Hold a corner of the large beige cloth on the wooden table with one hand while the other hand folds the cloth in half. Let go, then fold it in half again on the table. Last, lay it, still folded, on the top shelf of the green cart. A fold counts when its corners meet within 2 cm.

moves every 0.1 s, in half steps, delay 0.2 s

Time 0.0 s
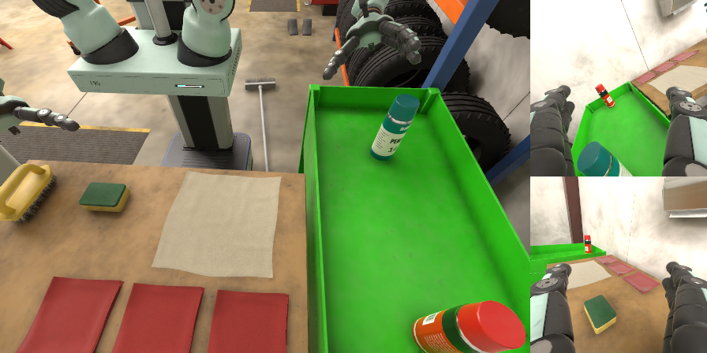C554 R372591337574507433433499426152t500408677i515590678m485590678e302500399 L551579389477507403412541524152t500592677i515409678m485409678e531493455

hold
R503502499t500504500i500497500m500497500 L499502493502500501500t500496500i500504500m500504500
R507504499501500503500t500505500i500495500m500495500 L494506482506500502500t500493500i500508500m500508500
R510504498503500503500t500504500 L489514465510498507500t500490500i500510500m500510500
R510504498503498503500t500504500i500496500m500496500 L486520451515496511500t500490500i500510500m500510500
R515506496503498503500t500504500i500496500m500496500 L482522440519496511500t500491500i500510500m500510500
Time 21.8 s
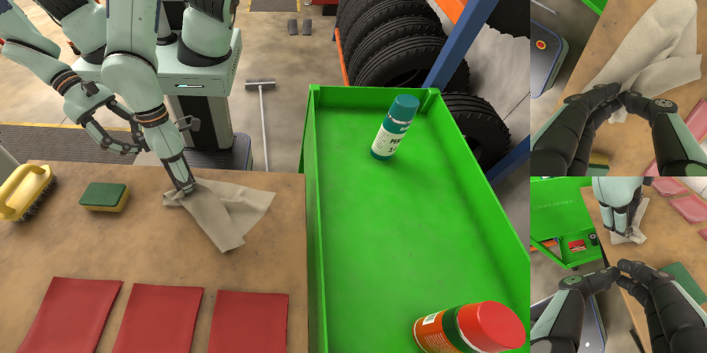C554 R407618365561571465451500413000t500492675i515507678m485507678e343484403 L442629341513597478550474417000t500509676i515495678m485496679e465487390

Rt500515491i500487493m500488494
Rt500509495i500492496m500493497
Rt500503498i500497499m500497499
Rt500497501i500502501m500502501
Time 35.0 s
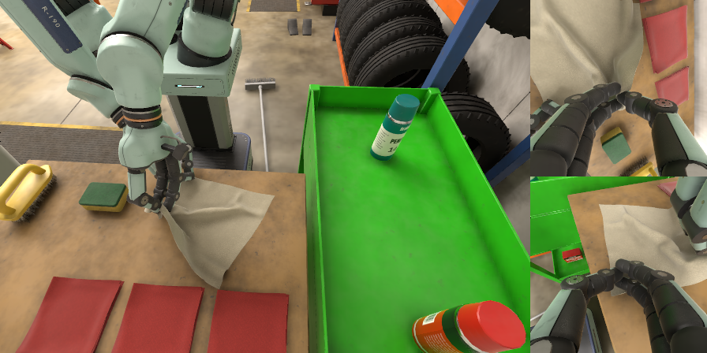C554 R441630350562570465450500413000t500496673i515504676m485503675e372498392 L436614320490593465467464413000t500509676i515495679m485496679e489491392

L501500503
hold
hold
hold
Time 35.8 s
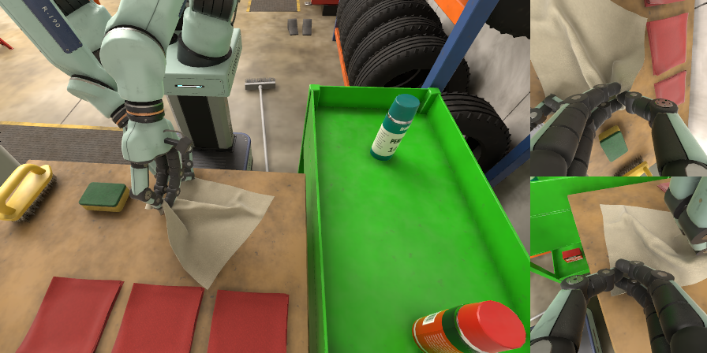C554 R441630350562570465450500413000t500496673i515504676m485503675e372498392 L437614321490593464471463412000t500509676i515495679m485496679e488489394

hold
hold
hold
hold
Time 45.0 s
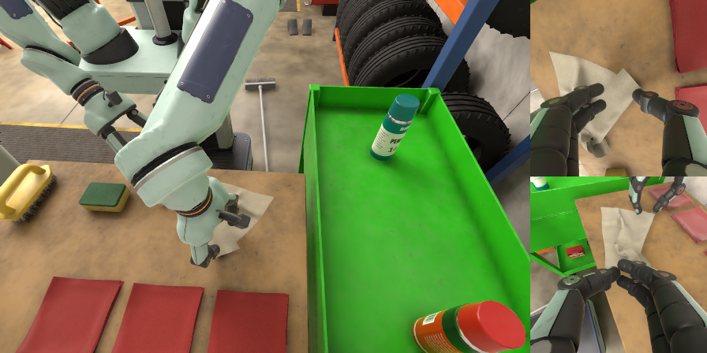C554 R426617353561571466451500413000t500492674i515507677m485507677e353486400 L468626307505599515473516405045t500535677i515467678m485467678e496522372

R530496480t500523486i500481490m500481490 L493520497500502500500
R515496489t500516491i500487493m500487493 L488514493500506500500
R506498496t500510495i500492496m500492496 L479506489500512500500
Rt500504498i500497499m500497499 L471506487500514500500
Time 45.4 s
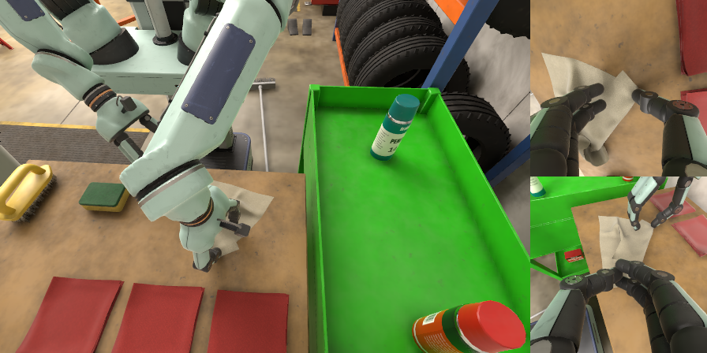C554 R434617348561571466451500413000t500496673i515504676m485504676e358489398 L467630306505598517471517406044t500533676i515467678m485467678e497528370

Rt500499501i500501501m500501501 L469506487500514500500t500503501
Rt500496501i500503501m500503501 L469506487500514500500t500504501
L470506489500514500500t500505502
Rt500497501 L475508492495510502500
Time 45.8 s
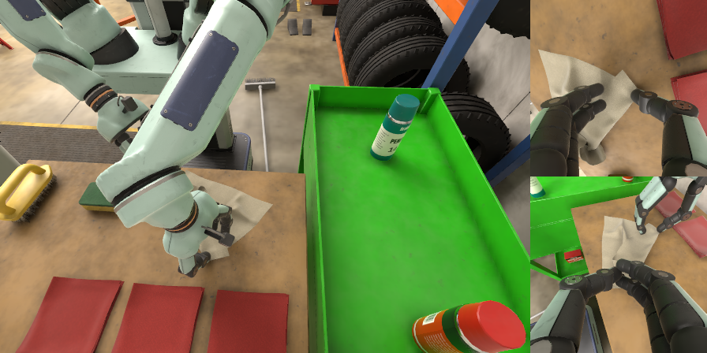C554 R435616348561571465451500413000t500494674i515505677m485505677e359489398 L462630303506599515462517409042t500532676i515467678m485467678e493530368

Rt500499501 L486510498486506507500t500506502
Rt500510496i500492497m500492497 L495512502483504510500
Rt500521489i500483492m500483492 L500512504485502509500t500507502
Rt500524486i500481490m500481490 L499510502489500506500
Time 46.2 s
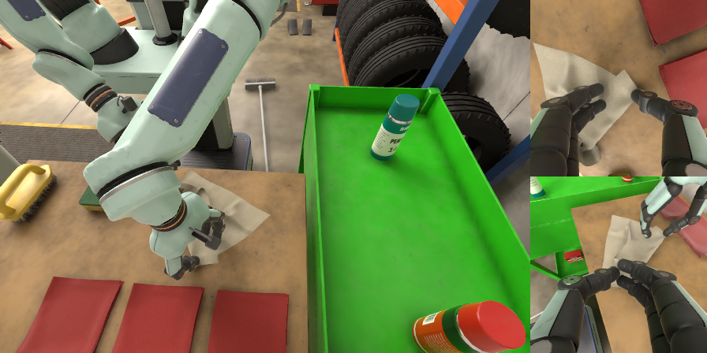C554 R435616348561571465451500413000t500491675i515507677m485507677e359489398 L457631301504600508456509411043t500533676i515467678m485467678e492529368

Rt500516491i500487493m500487493
Rt500510495i500492496m500492496 L499508502t500505501
Rt500504498i500497499m500497499
Rt500498501i500501501m500501501
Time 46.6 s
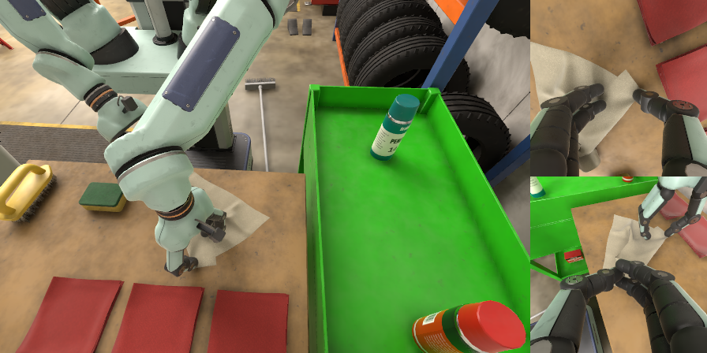C554 R435616348561571465451500413000t500496673i515504676m485504676e359489398 L457631302501600500455501410046t500535677i515467678m485467678e498526371

R506502496500502500500t500495501i500503501m500503501 L502504501t500508501i500496500m500495501
R519504491500504500500 L500498500t500512500i500493500m500491500
R538506482500508500500 L500488500503502499500t500515500i500491500m500489500
R555508473500514500500t500505498i500496498m500496498 L500478500503506499500t500511499m500493500
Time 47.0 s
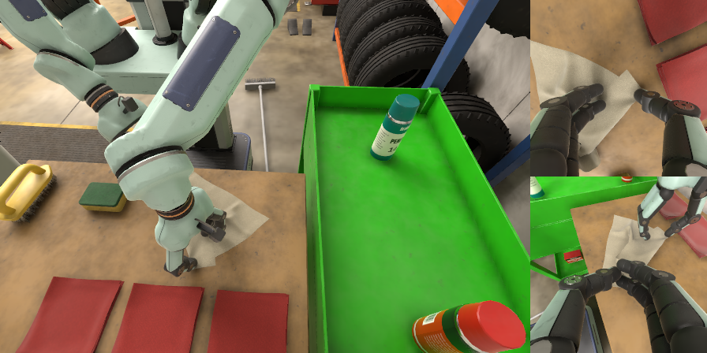C554 R435617347561571465450500414000t500492674i515506677m485506677e360489398 L457631302501600501455501410052t500539677i515465678m485465678e498526371

R568508468500518500500t500516492i500487494m500487494e607512524 L501476498500512500500t500500499m500497500
R573510466499520502500t500525487i500480490m500480490e625516538 L503484499500522500500t500495500
R579510464497522501500t500520489i500484492m500484492e630524547 L503492497500530500500t500494500
R579510462498524499500t500513493i500489495m500489495e629532553 L502498496500532500500
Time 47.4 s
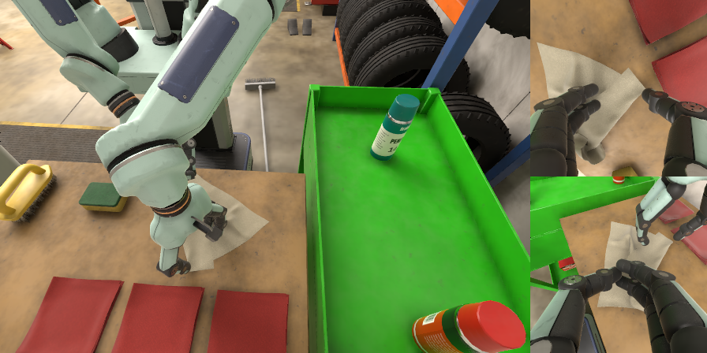C554 R447618341557571459442501419000t500495673i515504676m485504676e374491400 L457627301501600501450501414070t500549676i515457678m485457678e498525372

R580510460498522499500t500506497i500494498m500494498e627540559 L502500496500534500500
R580510460497522501500t500501500i500499500m500499500e618548559 L502500496500536500500
R577510461497522501500t500495501i500503501m500503501e603554553 L502500494500536500500
R577510463500522500500t500496501e588558544 L502498496500534500500
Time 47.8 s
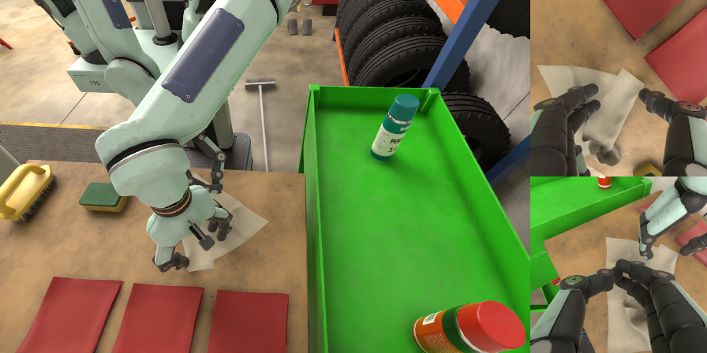C554 R464621333551571451430501429000t500495673i515505677m485505677e399498409 L458627301501600501430502429066t500545677i515457678m485457678e499527372

R570512465500518500500e572558531 L502500496500534500500
R562516468497514501500 L502500496500534500500
R549518471497510501500t500510496i500492497m500492497 L502500496500534500500
R538522477498506499500t500521490i500483492m500483492 L502502496500532500500e510520498
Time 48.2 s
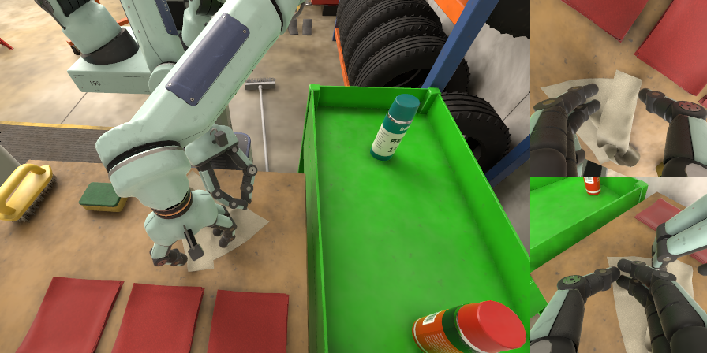C554 R479624325543571445421500439000t500491674i515507678m485507677e416509417 L458627300501600501414502449066t500545677i515457678m485457678e501529371

R528522481t500524487i500481490m500481490 L502506496500526500500
R519522486t500516491i500487493m500487493 L501512498500516500500
R512520492t500509495i500492496m500492496e513526499 L500516500
R504516495t500503497i500496498m500496498e517522507 L499518502500502500500
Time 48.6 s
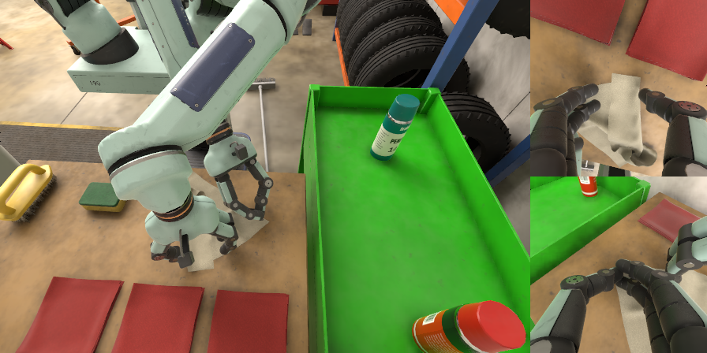C554 R487628321541571443419500442000t500496673i515504676m485504676e421518415 L459628299501600501405501468066t500545677i515457678m485457678e503533371

R503514499t500499500i500499500m500500501e512516507 L500516500
R500516500t500510495i500491496m500492497 L500512500
Rt500520489i500484491m500484492 L501508498
Rt500522487i500482490m500482491 L501504498
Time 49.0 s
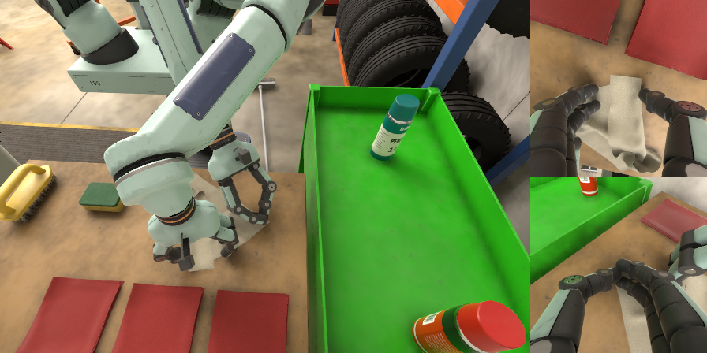C554 R488630320541571442419500442000t500494673i515505677m485504676e424522416 L459631299501600501405502470066t500545677i515457678m485457678e503535370

Rt500521488i500482491
hold
hold
Rt500521489i500482491m500482492
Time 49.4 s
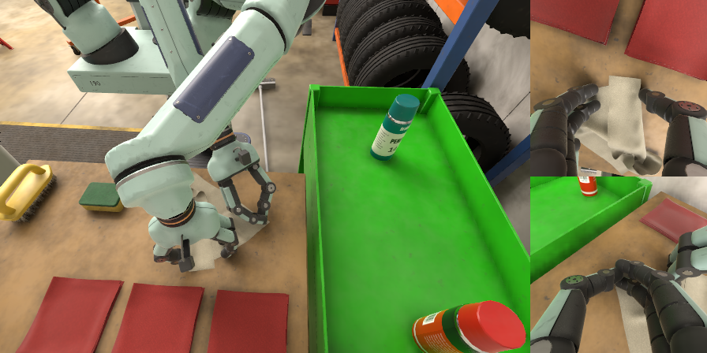C554 R488630320541570442419500442000t500497673i515504676m485504675e424522416 L459632299501600501405502470066t500545677i515457678m485457678e503536370

hold
L503502499
hold
hold
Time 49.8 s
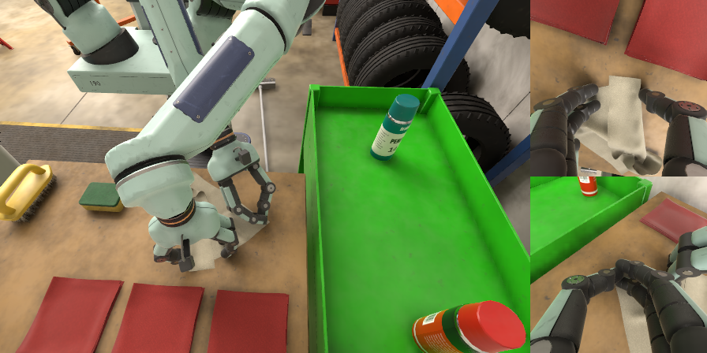C554 R488630320541570442419500442000t500497673i515504677m485504676e424522416 L459632299502600501405502470066t500545677i515457678m485457678e503536370

hold
L498502499t500497500i500503500m500503500
L496502498t500495500i500505500m500505500
L494502498t500495500i500505500m500505500
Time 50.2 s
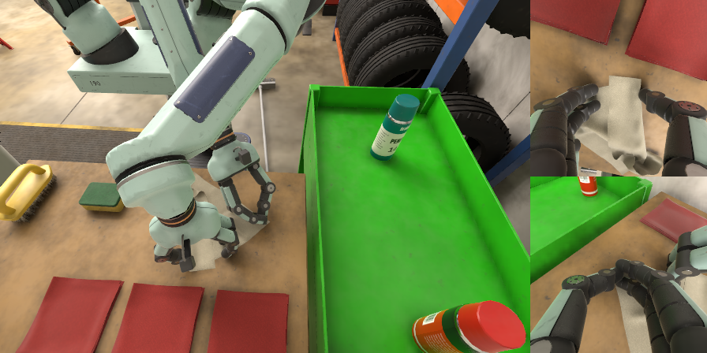C554 R488630320541570442419500442000t500497673i515504677m485504676e424522416 L459632299502600501405502470066t500545677i515457678m485457678e503536370

L494502498t500495500i500505500m500505500
L494504498t500495500i500505500m500505500
L494504498t500495500i500505500m500505500
L494504498t500495500i500505500m500505500
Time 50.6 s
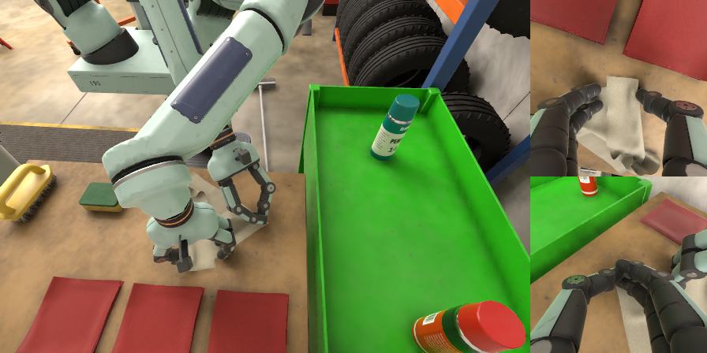C554 R488630320541570442419500442000t500497673i515504677m485504676e424522416 L458632299501600501405502470055t500539677i515463678m485462678e502536370

L494504498t500495500i500505500m500506500
L495504496t500495500i500505500
L493504495t500495500i500505500m500501500
L493504497t500495500i500505500m500501499
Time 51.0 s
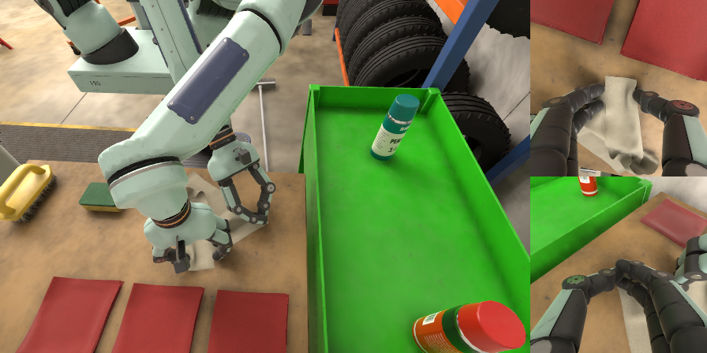C554 R488630320541570442419500442000t500497673i515504677m485504676e424522416 L457632299502600501405502470047t500535677i515468678m485463679e501536369

L493504497t500495500i500505500
L493504497t500495500i500505500
L494504498t500495500i500505500
L494504498t500495500i500506500
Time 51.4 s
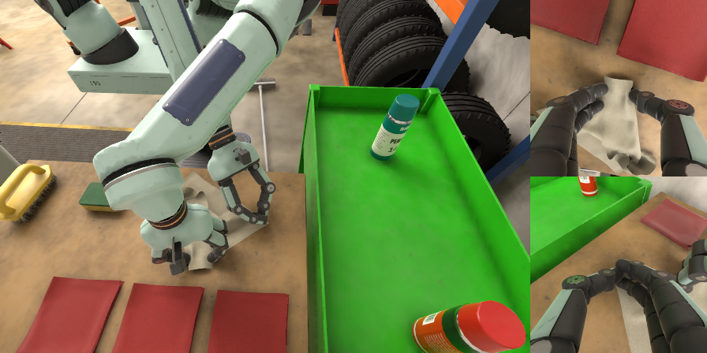C554 R488630320541570442419500442000t500497673i515504677m485504676e424522416 L455632298501600501405502470036t500527676i515474678m485463678e500536369

L494504498t500495500i500506500
L496504498t500495500i500506500
L496504498t500495500i500506499
L494504498t500495500i500506499
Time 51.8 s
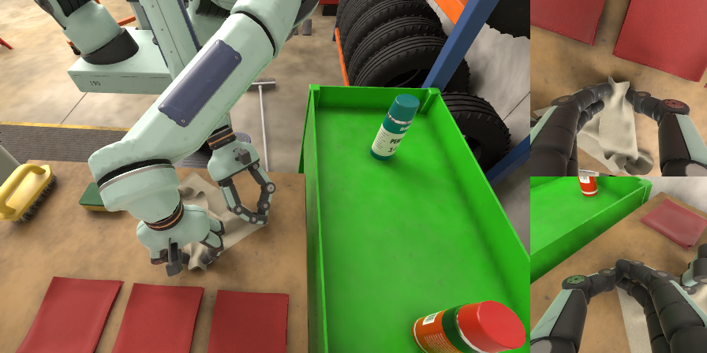C554 R488630320541570442419500442000t500497673i515504677m485504676e424522416 L454632298501600501405501470027t500522676i515480678m485464678e500536368

L494504498t500495500i500506500
L494504498t500496500i500505500
L494504498t500496500i500505500
L494504498t500496500i500506500
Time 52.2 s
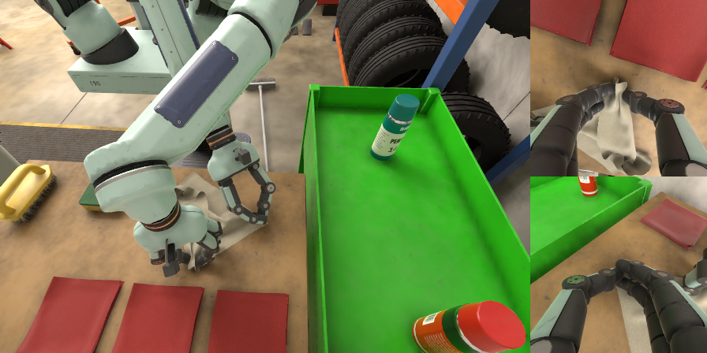C554 R488630320541570442419500442000t500497673i515504677m485504676e424522416 L453632297501600501405501470018t500516676i515487678m485464678e499537368

L495504496t500496500
Lt500495500i500503499
Lt500495500i500501499
Lt500495500
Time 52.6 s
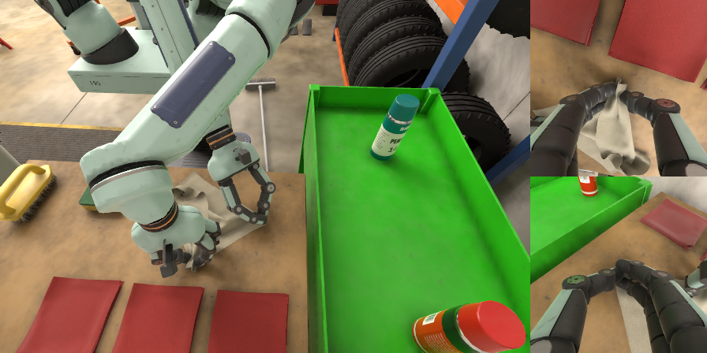C554 R488630320541570442419500442000t500497673i515504677m485504676e424522416 L452632297502600501405502470012t500511676i515490679m485464678e498537367

L500504500t500495500
Lt500496498i500506498m500504500
Lt500486492i500515494m500513497
Lt500477486i500523490m500521495
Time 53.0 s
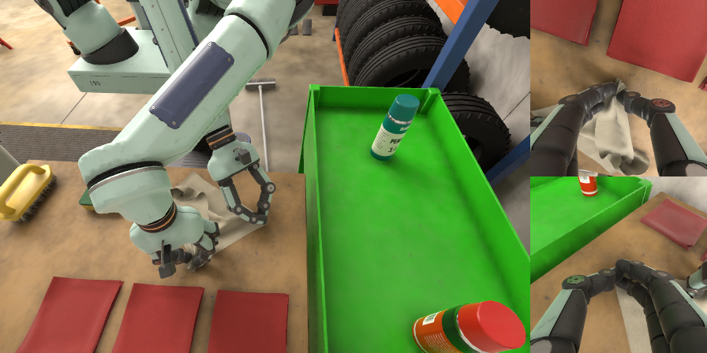C554 R488630320541570442419500442000t500497673i515504677m485504676e424522416 L452632297501600501405502470008t500507677i515489679m485464678e498537367

Lt500474484i500525488m500520494
Lt500475485
Lt500475485i500527488m500506498
L500504500500500500500
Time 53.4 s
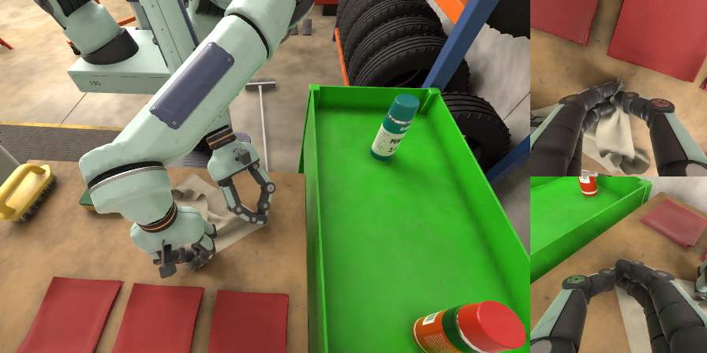C554 R488630320541570442419500442000t500497673i515504677m485504676e424522416 L452632297502600501405502470000t500504675i515489678m485482674e498537367

hold
hold
L501504498
hold
